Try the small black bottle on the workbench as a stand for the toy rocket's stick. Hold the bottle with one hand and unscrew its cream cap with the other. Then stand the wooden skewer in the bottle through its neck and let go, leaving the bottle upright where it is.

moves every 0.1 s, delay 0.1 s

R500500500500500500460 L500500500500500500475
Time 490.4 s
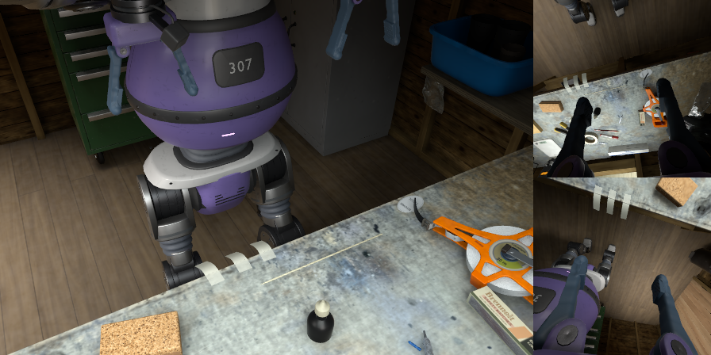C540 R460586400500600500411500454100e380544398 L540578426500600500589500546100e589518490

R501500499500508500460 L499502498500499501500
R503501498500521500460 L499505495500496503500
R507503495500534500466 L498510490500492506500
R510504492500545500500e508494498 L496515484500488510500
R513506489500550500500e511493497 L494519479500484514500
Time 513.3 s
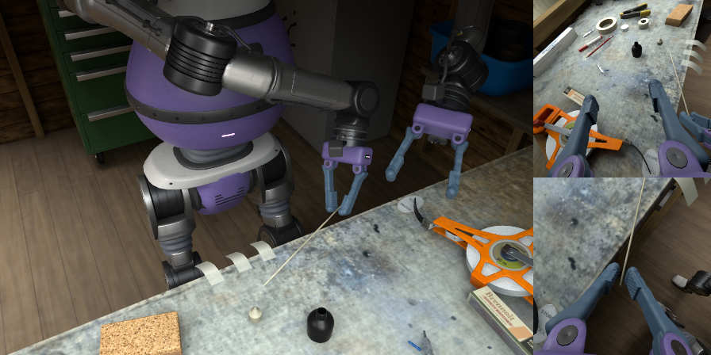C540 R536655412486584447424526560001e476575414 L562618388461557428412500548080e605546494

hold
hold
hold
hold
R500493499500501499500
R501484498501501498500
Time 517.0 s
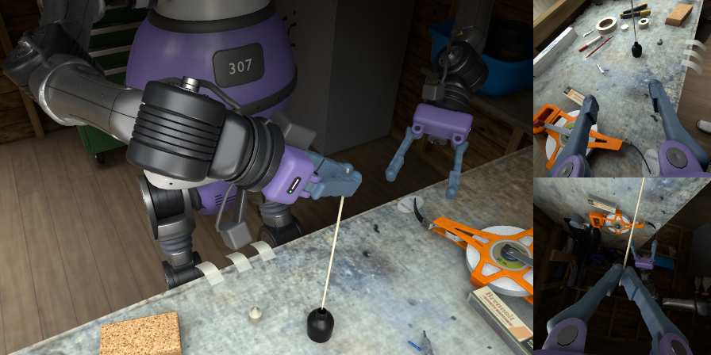C540 R524583348576554536457500591000e432569389 L562618388461557428412500548080e605546494

R500506500
R500505500
hold
hold
hold
R500506500
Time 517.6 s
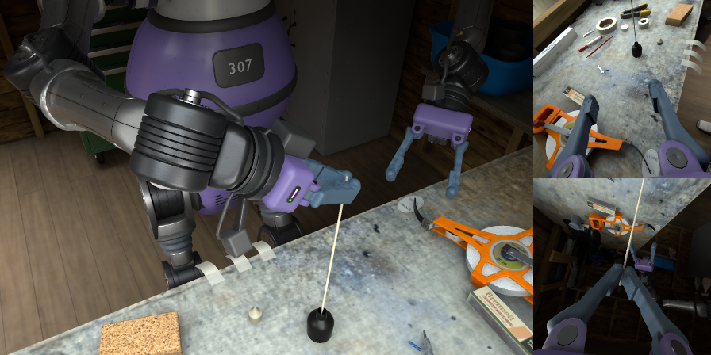C540 R524585348576554536457500590000e432570389 L562618388461557428412500548080e605546494

R500513500
R500519500
R500520499
R499516499
R500510500
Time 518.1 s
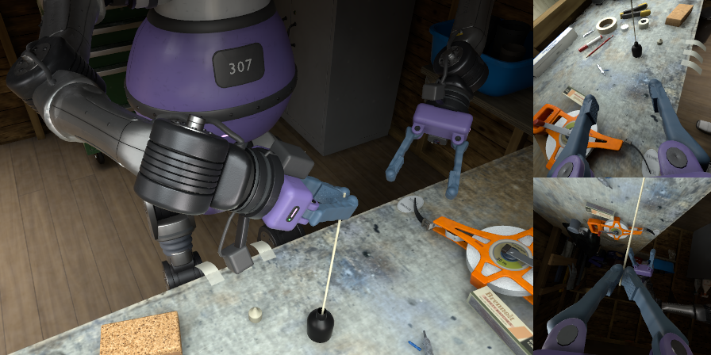C540 R524593348576554536457500590000e431574390 L562618388461557428412500548080e605546494

hold
hold
R500500500
hold
R500500500500501500524
hold
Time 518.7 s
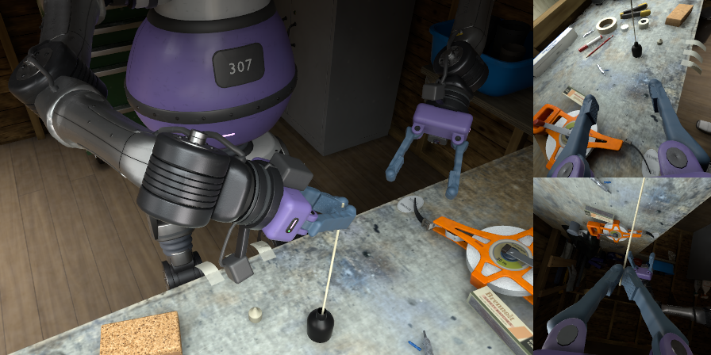C540 R524594348576554535458500591004e431575390 L562618388461557428412500548080e605546494

R499501500500500500500
hold
R499499499
R492494496
R483488492500500500530
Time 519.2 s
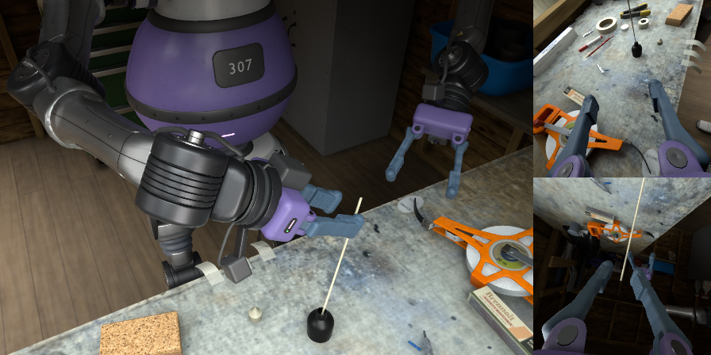C540 R523594348576554535458500591030e430574390 L562618388461557428412500548080e605546494

R472480487
R466475484
R470478485
R479485490
R489493495
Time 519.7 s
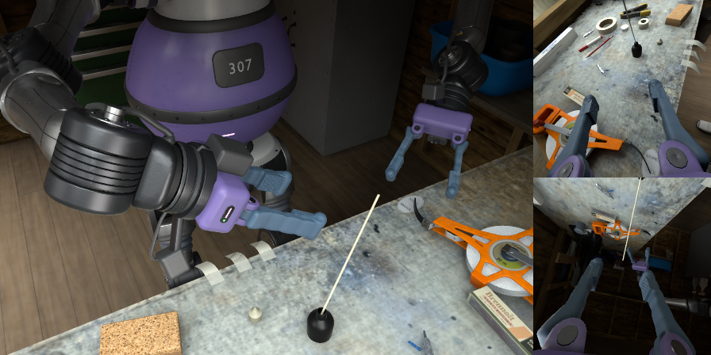C540 R507583340577554535458500591060e424568388 L562618388461557428412500548080e605546494

R497498499
hold
hold
hold
R500500500
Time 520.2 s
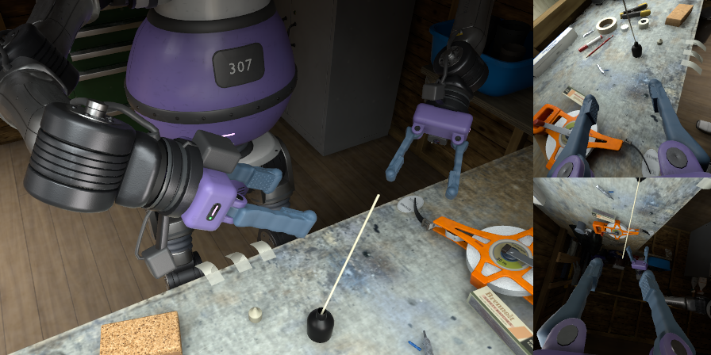C540 R507583340576554535458500591060e424568388 L562618388461557428412500548080e605546494

hold
hold
hold
hold
